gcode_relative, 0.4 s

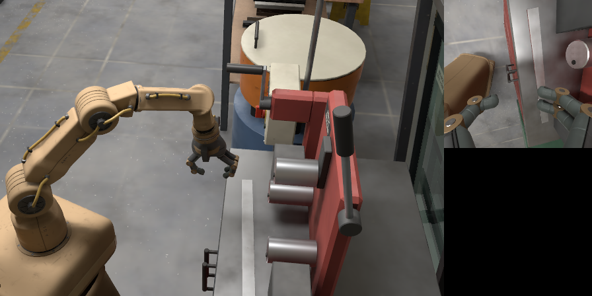R 358 -278 1017, 8 -14 -99, 28 -95 15, 46, tips 0 -31 108, 10 29 109, -10 29 109. Camera -421 -660 1891, 67 31 -67, 45 -89 3

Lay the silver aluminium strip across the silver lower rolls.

G91 G1 X-5.5 Y-58.8 Z-73.8 A3.4 B-1.8 C4.8 S45.9
